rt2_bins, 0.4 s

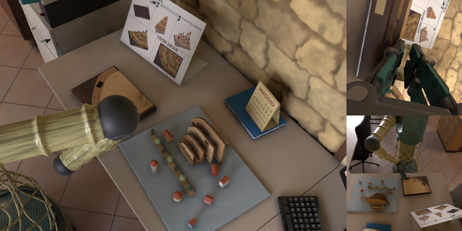R 618 -64 59, 92 40 -7, 8 1 100, 12. Base. Camera 427 -887 1217, 30 51 -81, 86 -51 0

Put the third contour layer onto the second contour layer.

0 128 128 130 128 128 128 228 128 128 128
